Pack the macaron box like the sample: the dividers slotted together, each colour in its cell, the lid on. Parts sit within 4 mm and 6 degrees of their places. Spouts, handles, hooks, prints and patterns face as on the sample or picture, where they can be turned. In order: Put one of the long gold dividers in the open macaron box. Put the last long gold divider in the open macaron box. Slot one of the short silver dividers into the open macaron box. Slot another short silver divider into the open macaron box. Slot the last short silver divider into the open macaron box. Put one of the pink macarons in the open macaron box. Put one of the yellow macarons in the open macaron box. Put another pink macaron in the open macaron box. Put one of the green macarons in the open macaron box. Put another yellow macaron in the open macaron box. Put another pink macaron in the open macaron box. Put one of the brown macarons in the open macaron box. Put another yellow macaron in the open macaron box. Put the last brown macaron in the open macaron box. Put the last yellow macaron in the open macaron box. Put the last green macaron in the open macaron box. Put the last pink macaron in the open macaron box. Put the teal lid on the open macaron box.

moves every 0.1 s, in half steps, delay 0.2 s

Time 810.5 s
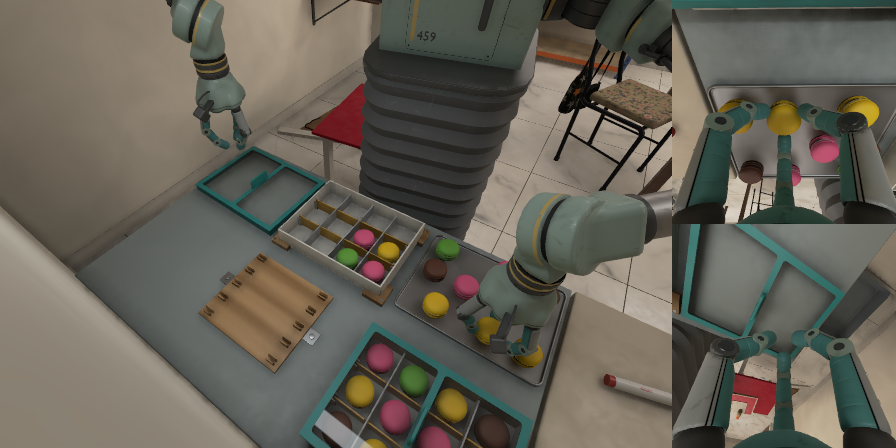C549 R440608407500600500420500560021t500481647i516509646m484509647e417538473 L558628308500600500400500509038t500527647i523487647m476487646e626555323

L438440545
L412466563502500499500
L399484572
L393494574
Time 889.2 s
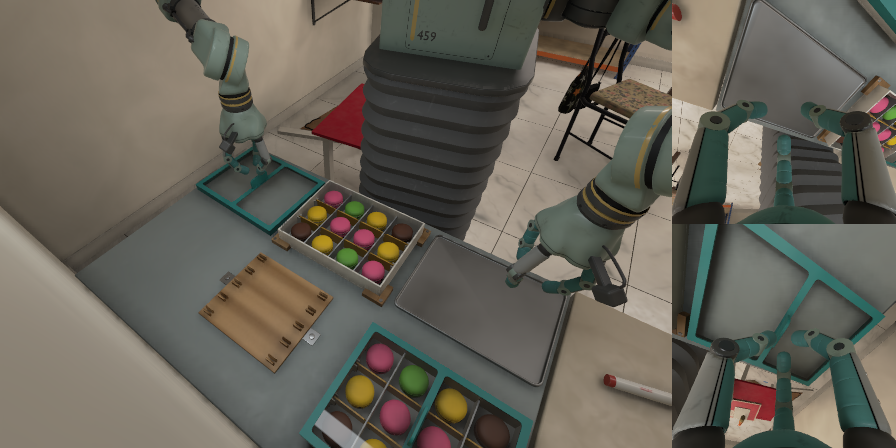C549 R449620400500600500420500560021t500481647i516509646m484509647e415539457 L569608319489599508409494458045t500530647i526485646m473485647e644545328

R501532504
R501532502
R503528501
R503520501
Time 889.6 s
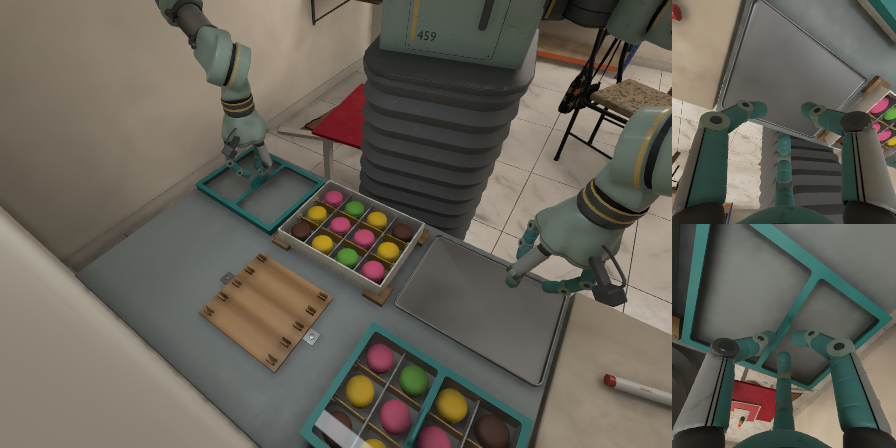C549 R450625401500600500420500560021t500481647i516509646m484509647e415541456 L569608319489599508409494458045t500530647i526485646m473485647e644545328

R503512503t500504500i497498500m504498500
R501504502500502500500t500505500i496498500
R501498502t500505500i496498500m504498500
R501496502500500500500t500505500i496498500m505498500
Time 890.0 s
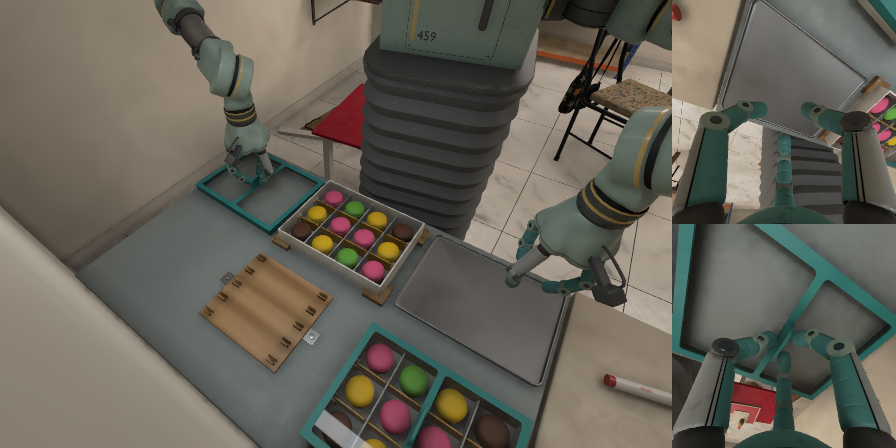C549 R450629401500600500420500560018t500483647i515508647m485508647e415542455 L568608319489599508409494458045t500530647i526485646m473485647e644545328

R503498501500498500500t500505500i496498500m504498500
Rt500505500i496498500m504497500
R503496501t500500499i495497500m505497500
R501486502i495497500m500499500
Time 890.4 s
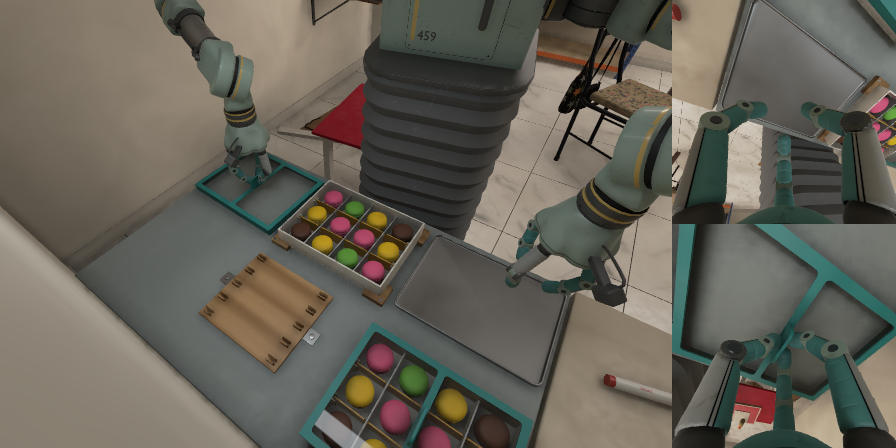C549 R449629401500600500420500560009t500488647i511507647m489507647e415542455 L569608319489599508409494458045t500530647i526485646m473485647e644545328

R501472502t500499499i495496499
R501444502t500504498i497497497m505497497
R504422500t500510496i490494493m513492493
R514414493t500516492i485491488m519489488
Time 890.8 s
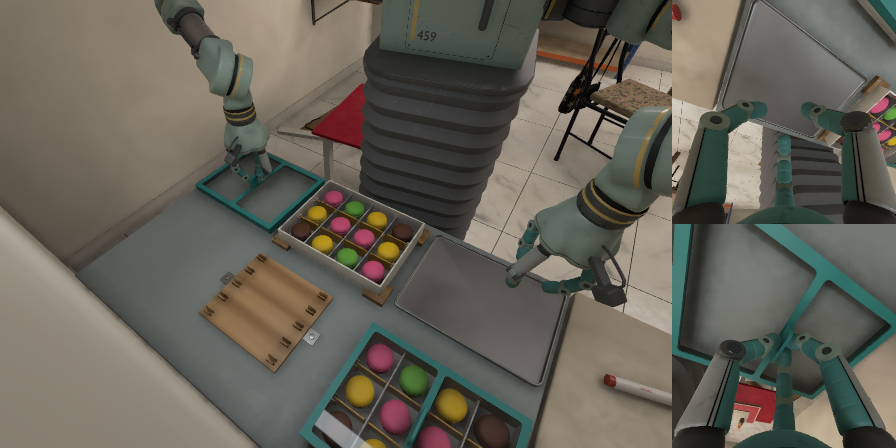C549 R449626401500600500420500560005t500487647i507505647m491506647e415541456 L568608319489599508409494458045t500530647i526485646m473485647e644545328

R530424483t500516492i483489488m518489488
R556450460500500500500m516489488
R578474441499500498500m517489487e505478387
R597492428499498498500
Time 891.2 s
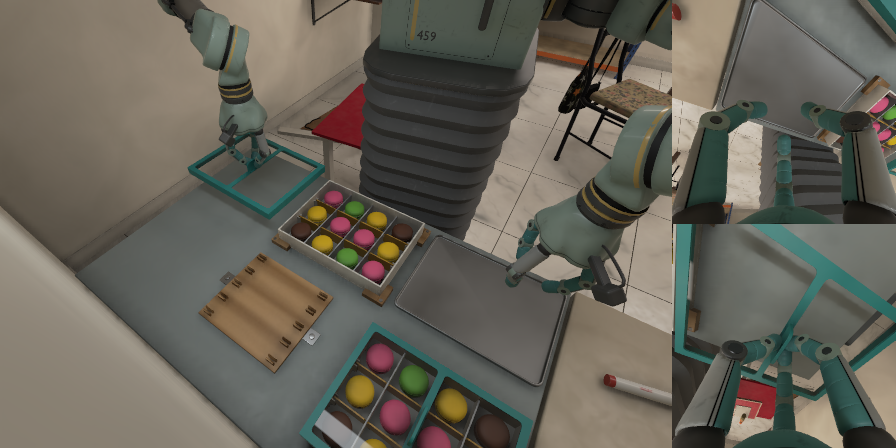C549 R451615400500600500420500560000t500489646i506504646m494504646e415537457 L568608319489599508409493458045t500530647i526485646m473485647e644545328

R604498423
R607498422499498496500
R608496423497498497500 L501496504
R606496424497498497500
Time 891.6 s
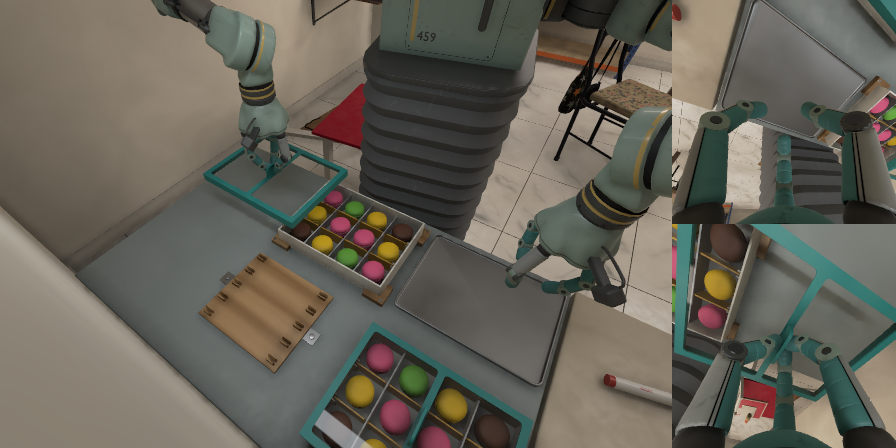C549 R465612389500600500419501559000t500490646i506504646m495504646e417534436 L568608319489599508409494458045t500530647i526485646m473485647e644546328

R606496424497498497500
R604498423
R601498426497498497500
R587500436
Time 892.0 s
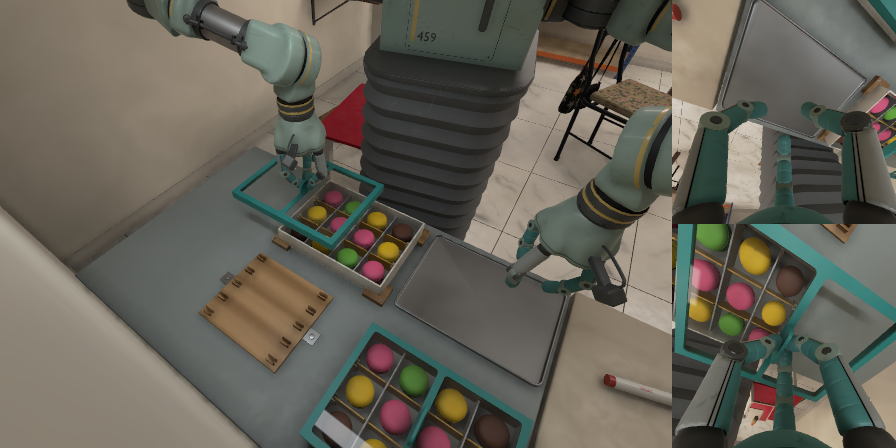C549 R483612375502600499419502558000t500490646i506504646m495504646e425535412 L569608319489599508409493458045t500530647i526485646m473485647e644545328

R571504450i484490489
R546510468499498498500
R526516484
R509516495i483489488
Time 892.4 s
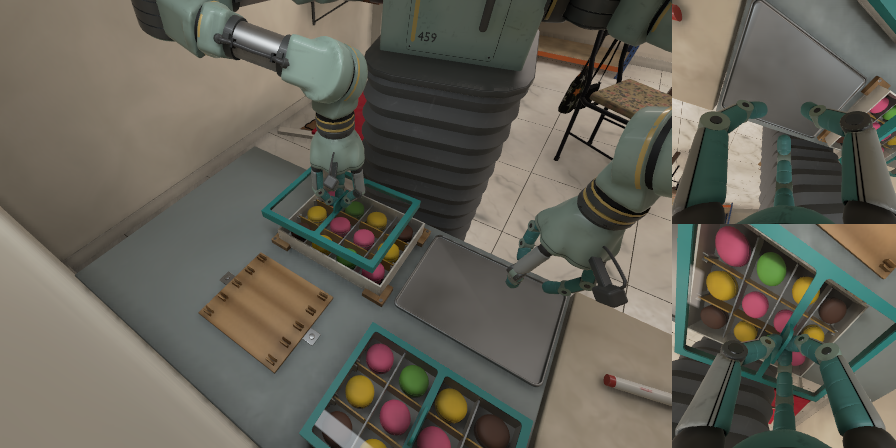C549 R499612363503600498418503558000t500490646i506504646m495504646e436537395 L569608319489599508409493458045t500530647i526485646m473485647e644545328

R502512499
R499506503
hold
hold
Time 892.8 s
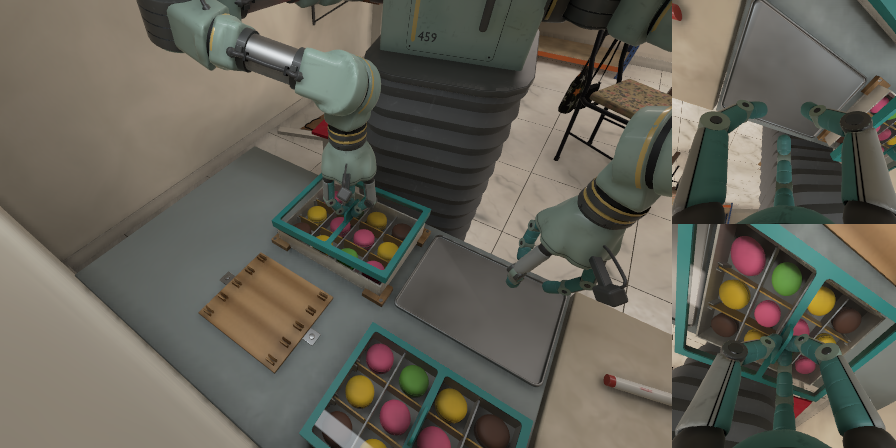C549 R502615361503600498418504557000t500490646i506504646m495504646e439540392 L569608319489599508409493458045t500530647i526485646m473485647e644545328

hold
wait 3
R497498503
hold
R497498503
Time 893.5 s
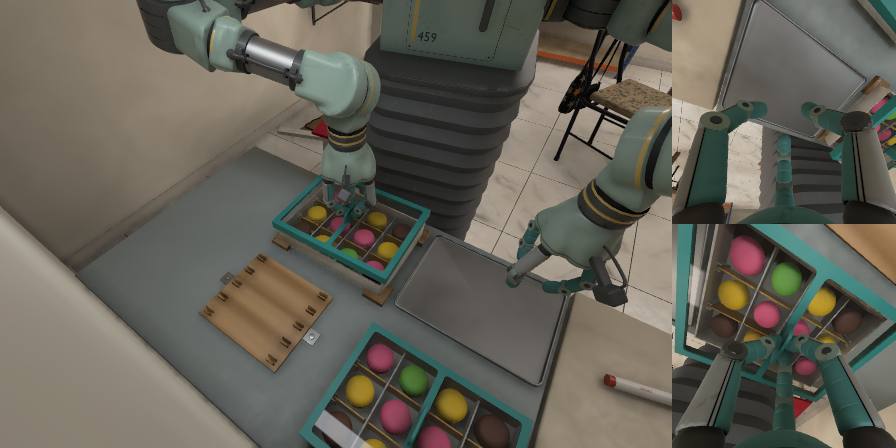C549 R502615361504600498418504557000t500490646i506504646m495504646e439540392 L569608319489599508409493458045t500530647i526485646m473485647e644545328

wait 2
R500502504500502500500
R501508504503504501500
R501514504503506501500
R501518504
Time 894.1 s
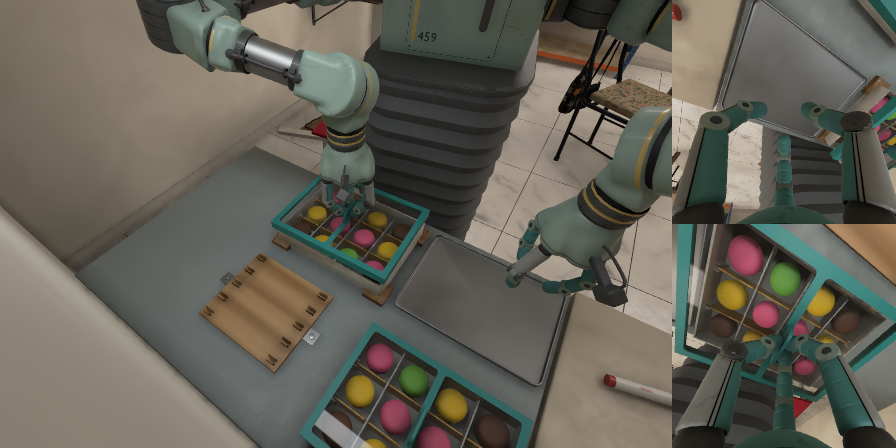C549 R502616361503600498418504557000t500490646i506504646m495504646e439540392 L569608319489599508409493458045t500530647i526485646m473485647e644545328

R501520504
R501520504
R501522502
R499522503
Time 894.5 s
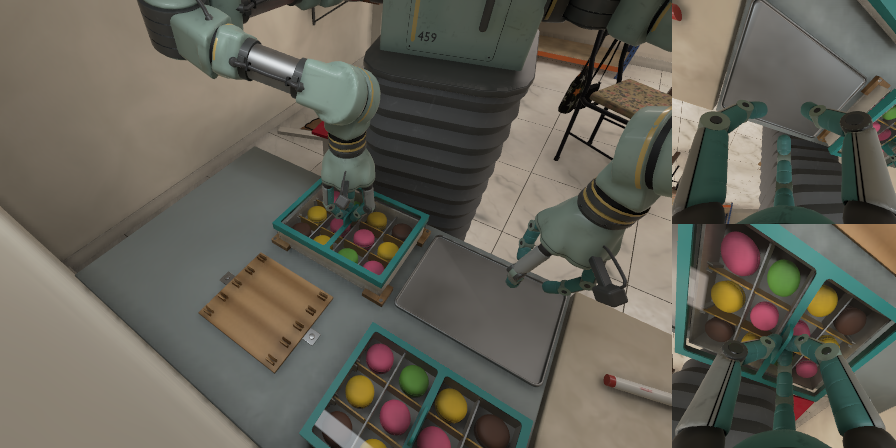C549 R502619361503600499419503559000t500490646i506504646m495504646e439542391 L569608319489599508409493458045t500530647i526485646m473485647e644545328

R499518503
R499512503
hold
hold
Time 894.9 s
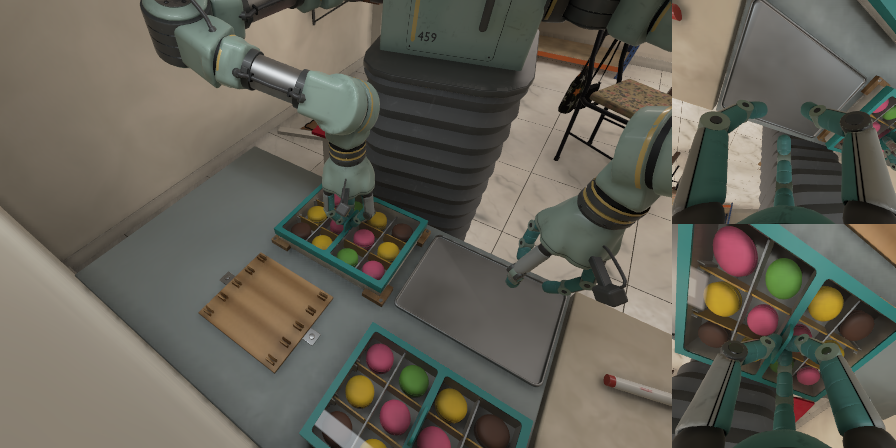C549 R502623361503600499419503559000t500490646i506504646m495504646e440545391 L569608319489599508409493458045t500530647i526485646m473485647e644545328

R499500503
R499498503t500511494i487492491m513491491
R499496503500502500500t500504498i495497497m505497497
Rt500499500i501500500m499500500
Rt500498500i502501500m498501500
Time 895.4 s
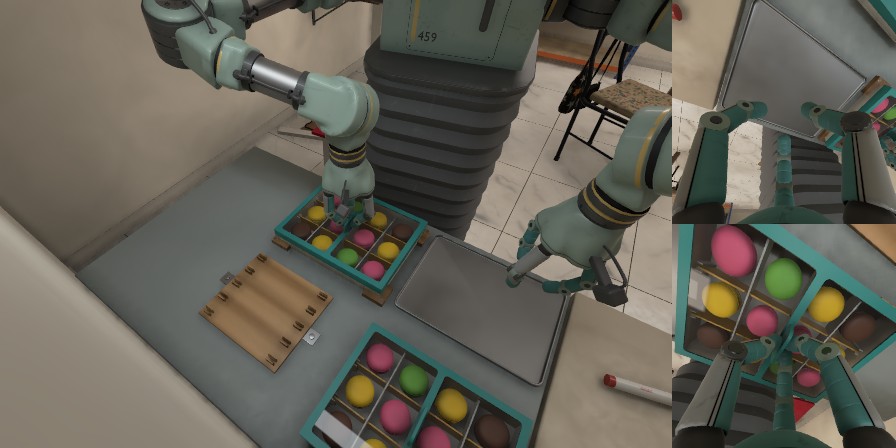C549 R502623361503600499419503559001t500489646i506504646m494505646e440545391 L569608319489599508409493458045t500530647i526485646m473485647e644545328

Rt500497500i503501500m497501500
R500486504500498500500t500496500i504502500m497502500
R501470504t500493500i509504500m491504500
R501438502t500495500i507504500
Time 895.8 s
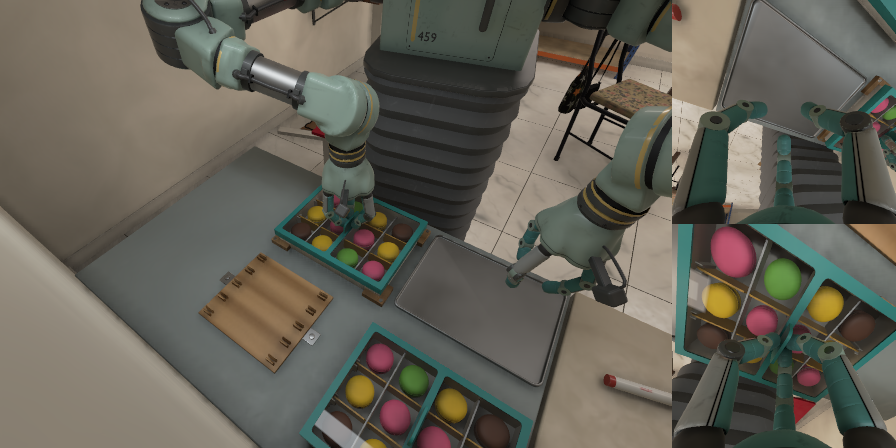C549 R502623361503600499420503560008t500485647i509506646m491506646e439545391 L569608319489599508409493458045t500530647i526485646m473485647e644545328

R498412505t500498500
R480392516
R461390534i501500501m499500501
R432410553e445434580
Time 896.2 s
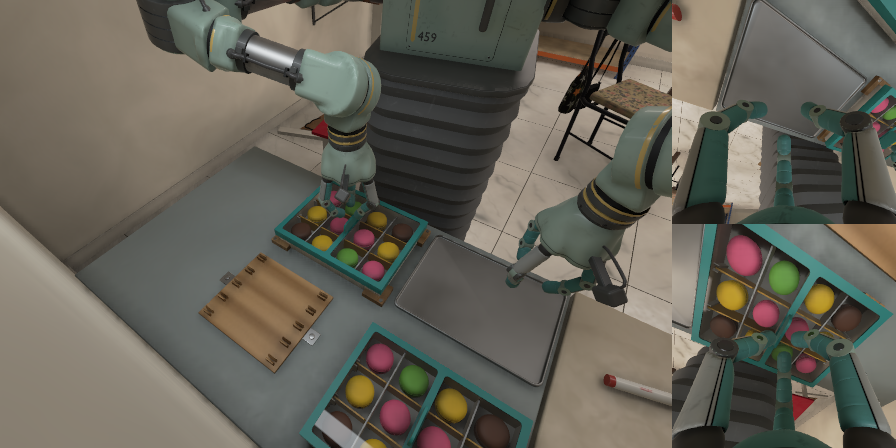C549 R502613361503600499419503559021t500481647i515509646m484510646e439540392 L569608319489599508409493458045t500530647i526485646m473485647e644545328

R413436569e434454604
R401462578e431468619
R405476576e440484619
R423484563
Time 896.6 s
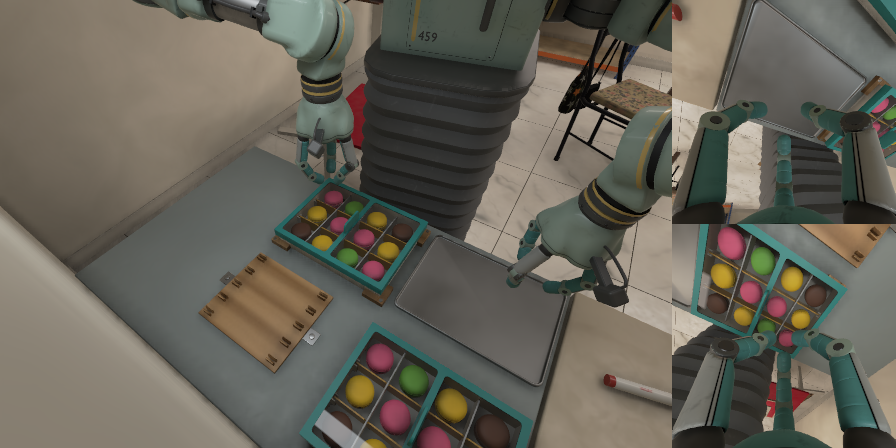C549 R489598371503600499419503559022t500481647i516509647m483510647e428527408 L569608319489599508409493458045t500530647i526485646m473485647e644545328

R443488547
R466490528
R482494515
R494496507
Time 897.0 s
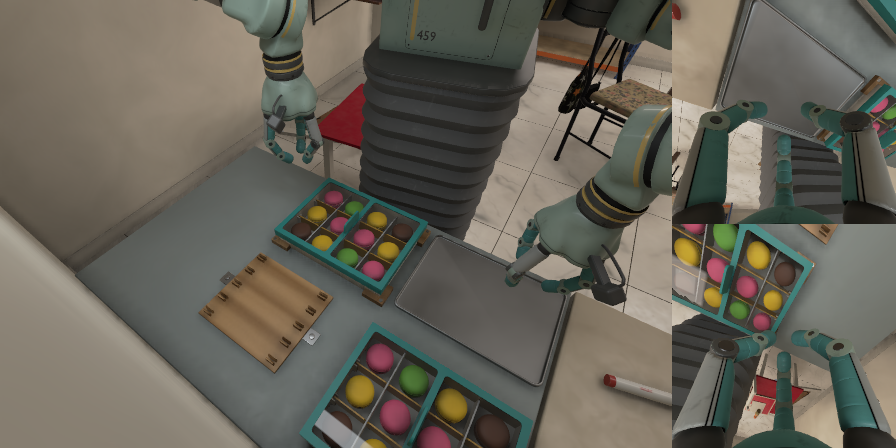C549 R478596380503600499419504559022t500481647i516509647m483510647e422526422 L568608319489599508409493458045t500530647i526485646m473485647e644545328

hold
hold
hold
hold
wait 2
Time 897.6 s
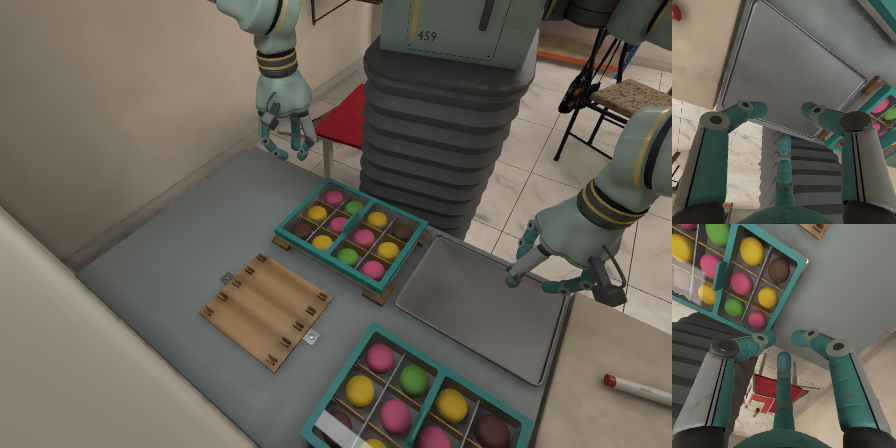C549 R476595381503600499419503559022t500481647i516509647m483510647e420526425 L568608319489599508409493458045t500530647i526485646m473485647e644545328

R503498501
hold
hold
hold
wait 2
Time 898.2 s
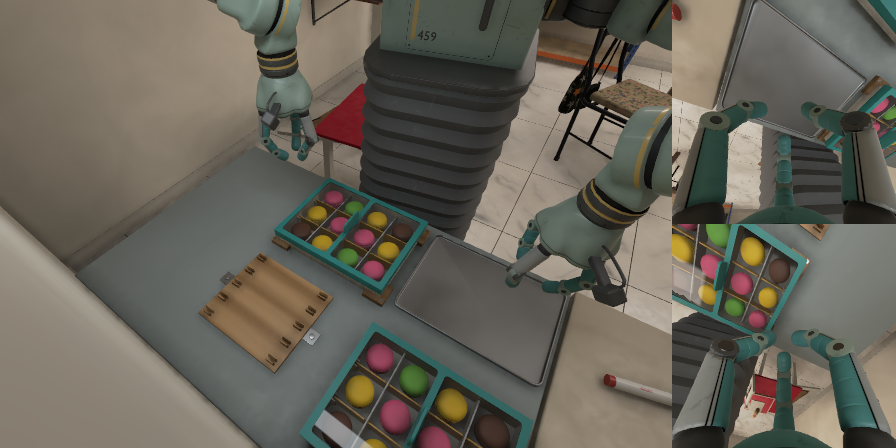C549 R476595381503600499419503559022t500481647i516509647m483510647e421526425 L569608319489599508409493458045t500530647i526485646m473485647e644545328

hold
hold
hold
hold
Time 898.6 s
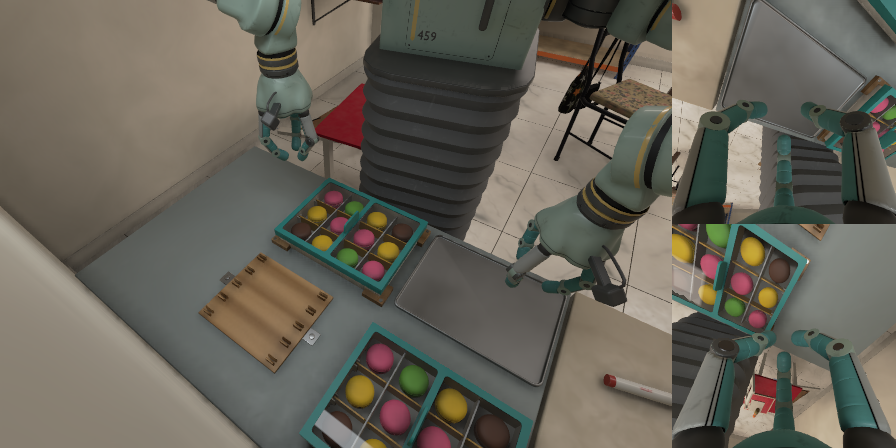C549 R476595381503600499419503559022t500481647i516509647m483510647e421526425 L569608319489599508409493458045t500530647i526485646m473485647e644545328

hold
hold
hold
hold
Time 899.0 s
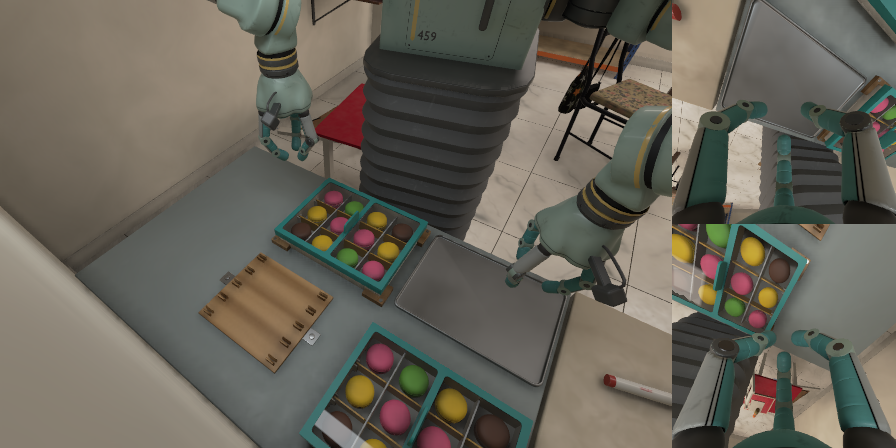C549 R476595381503600499419503559022t500481647i516509647m483510647e421526425 L569608319489599508409493458045t500530647i526485646m473485647e644545328

done
